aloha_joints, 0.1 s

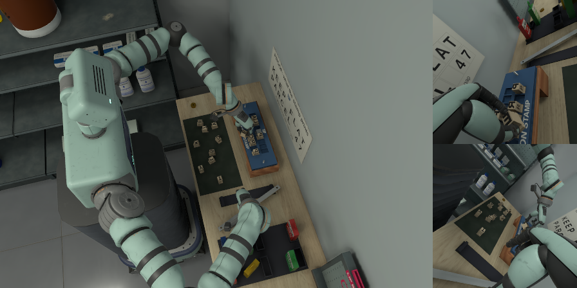R joints 57 84 -60 116 133 -62 -35, 398 -234 178, 0 0 -100, 9 100 0, 60, tips 13 -11 103, 13 88 104, 5 36 63. L joints 77 50 -83 104 71 -51 53, 495 61 114, -2 1 -100, -73 69 1, 6, tips 13 -26 104, 14 -53 105, 5 -37 53. Torso joints 281. Base. Camera 276 -570 1321, 7 45 -89, 97 -24 -4
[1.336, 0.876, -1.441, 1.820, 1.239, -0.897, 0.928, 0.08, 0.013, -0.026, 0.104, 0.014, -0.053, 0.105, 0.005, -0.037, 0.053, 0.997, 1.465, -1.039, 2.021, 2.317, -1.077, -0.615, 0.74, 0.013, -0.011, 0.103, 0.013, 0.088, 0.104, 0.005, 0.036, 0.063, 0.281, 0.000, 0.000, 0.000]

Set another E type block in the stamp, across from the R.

[1.344, 0.741, -1.411, 1.732, 1.112, -1.164, 1.434, 0.00, 0.015, -0.036, 0.101, 0.015, -0.044, 0.102, 0.005, -0.038, 0.053, 0.996, 1.466, -1.039, 2.020, 2.318, -1.076, -0.617, 0.75, 0.013, -0.010, 0.103, 0.014, 0.089, 0.104, 0.005, 0.036, 0.063, 0.281, 0.000, 0.000, 0.000]
